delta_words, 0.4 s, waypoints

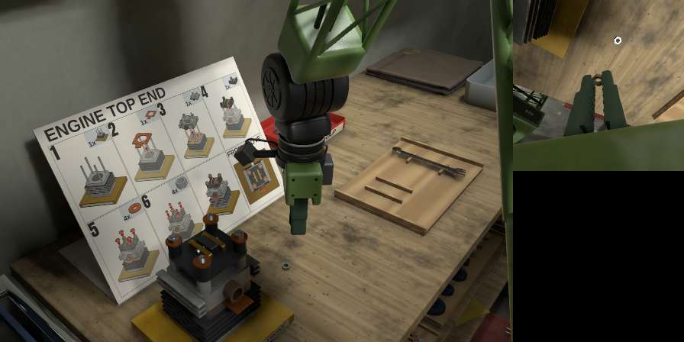R 58 495 606, 0 100 0, -3 0 100, 12. Base. Camera 614, -1 54 84, 100 1 0

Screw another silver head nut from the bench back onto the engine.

R left 33 up 55 near 31 ccw 38 close 12 B500500500
